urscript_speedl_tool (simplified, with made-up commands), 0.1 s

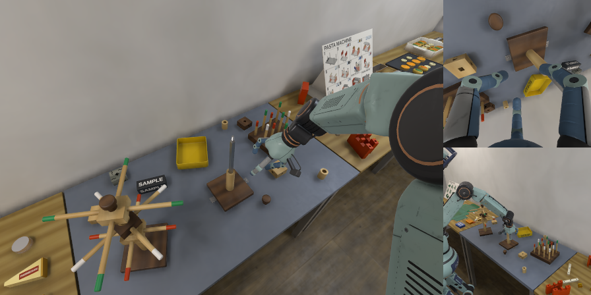R 135 563 430, -40 91 11, -90 -41 14, 69, tips 0 -26 146, 44 25 147, -44 25 146. Base. Head 11 48. Camera 721, 0 74 67, 100 0 0

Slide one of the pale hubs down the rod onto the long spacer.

speedl(in_tool([-0.087, -0.107, 0.021, 0.23, 0.23, -0.61]), a=5)
rq_move(132)
set_thumb([0.000, 0.000, 0.000])
set_index([0.000, 0.000, 0.000])
set_middle([0.000, 0.000, 0.000])
set_base([0.000, 0.000, 0.00])
set_head([0.00, 0.00])
